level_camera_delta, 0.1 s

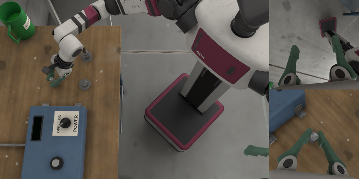R -351 996 361, -55 76 -35, -53 0 85, 15. L 330 683 14, 0 100 0, -70 0 71, 100. Camera 1050, -1 95 31, 100 1 0

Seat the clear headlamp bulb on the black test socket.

R497473487500496500485 L500500500
